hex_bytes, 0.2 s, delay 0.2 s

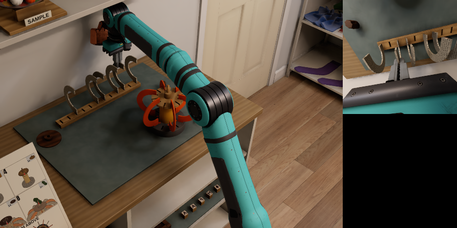R -186 1036 1503, -3 100 3, -71 0 -70, 3. Base. Camera 1176, 2 65 76, 100 -3 0

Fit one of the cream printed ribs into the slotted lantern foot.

8217F173980380B83AFF5800800800
